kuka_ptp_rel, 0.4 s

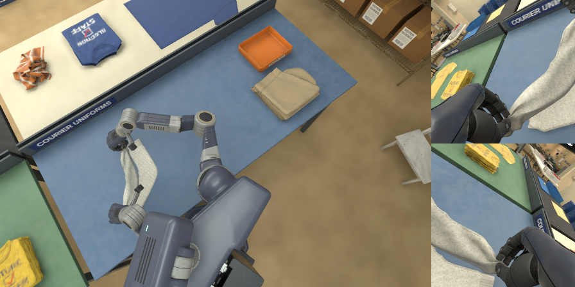R joints 42 72 -74 77 82 -67 -25, 582 -153 960, 2 -3 -100, 58 81 -1, 1, tips 16 43 122, 21 59 125, 4 59 125, -12 55 122, -28 57 109. L joints -66 24 24 121 -50 -115 32, 373 62 962, -1 2 -100, -92 -39 0, 0, tips 16 -44 122, 21 -59 125, 4 -57 124, -13 -54 121, -28 -57 109. Torso joints 581. Base. Camera 5 -108 2016, 19 -27 -94, -83 -55 -1

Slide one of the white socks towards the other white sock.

R: PTP_REL {A1 -0.52, A2 0.08, A3 -0.10, A4 -0.29, A5 -0.19, A6 0.10, A7 0.29}
R: GRIP(0.0)
L: PTP_REL {A1 0.34, A2 -0.15, A3 0.33, A4 0.16, A5 0.47, A6 0.23, A7 -0.27}
SET_base({forward -29.2, left -90.7, turn_left 0.14})
